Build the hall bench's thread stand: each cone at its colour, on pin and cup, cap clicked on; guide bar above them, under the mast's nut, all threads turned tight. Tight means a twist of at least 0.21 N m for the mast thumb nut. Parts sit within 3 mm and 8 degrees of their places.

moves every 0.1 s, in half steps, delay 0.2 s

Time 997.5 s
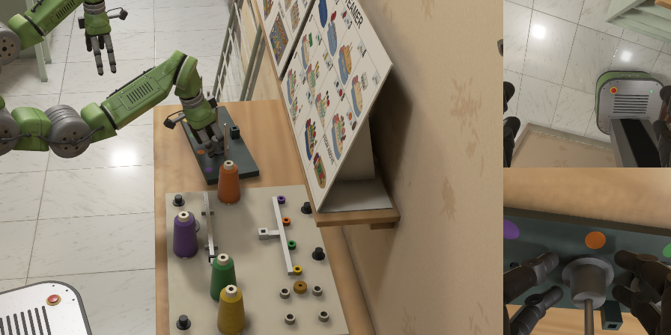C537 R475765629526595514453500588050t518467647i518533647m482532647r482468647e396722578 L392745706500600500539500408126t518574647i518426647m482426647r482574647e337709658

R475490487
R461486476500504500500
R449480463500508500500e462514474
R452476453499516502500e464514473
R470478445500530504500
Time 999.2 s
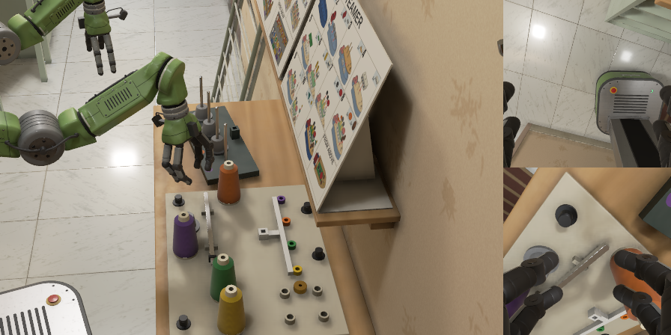C537 R467750576519596481572499569050t518467647i518533647m482533647r482468647e386715563 L392745705500600500539500408126t518574647i518426647m482426647r482574647e337709658

R479520456496526498500
R485530477497514501500
R492532489497506501500e495522497 Le502498501
hold
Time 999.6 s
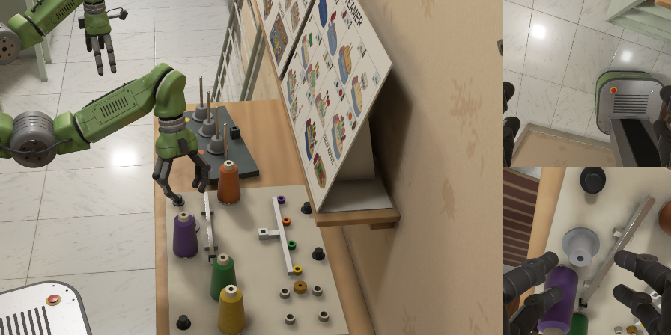C537 R463753563514595474588500547050t518467647i518533647m482533647r482468647e383716561 L392745705500600500539500408126t518574647i518426647m482426647r482574647e337709658

R498504499
R498498499
hold
R498504499
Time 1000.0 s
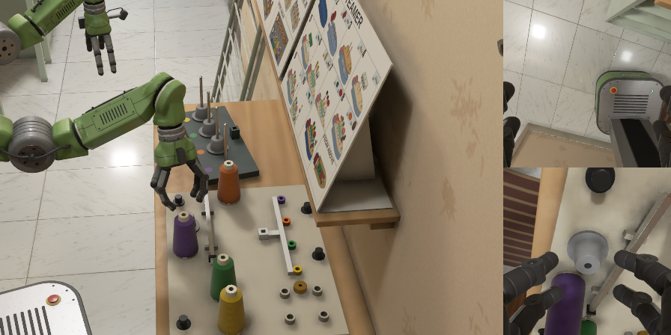C537 R463756562514595473589500546050t518467647i518533647m482533647r482468647e383718561 L392745705500600500539500408126t518574647i518426647m482426647r482574647e337709658

R498520499501500498500
R498536499
R498546499
R499544497
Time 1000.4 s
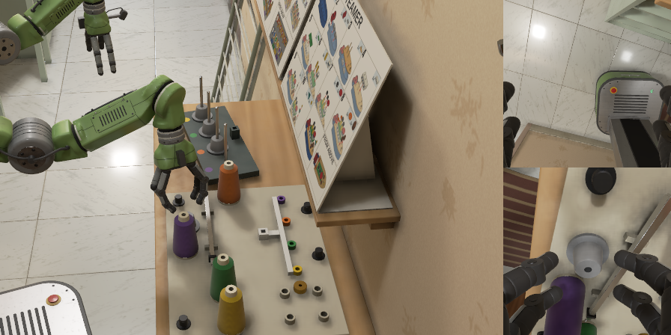C537 R463760562514595473589500546050t518467647i518533647m482533647r482468647e382720560 L392745705500600500539500408126t518574647i518426647m482426647r482574647e337709658

R498536499
R498524499
R498512499
hold
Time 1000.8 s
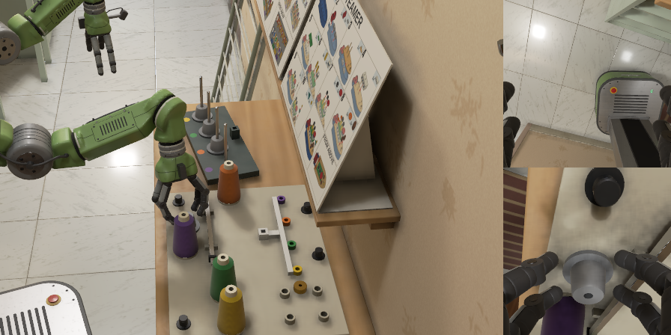C537 R463768562514595473589500546050t518467647i518533647m482533647r482468647e381723560 L392745705500600500539500408126t518574647i518426647m482426647r482574647e337709658

hold
Rt500505500i500495500m500495500r500505500
Rt500510500i500489500m500490500r500510500
Rt500512500i500488500m500488500r500512500
Rt500508498i500489497m500489497r500511497
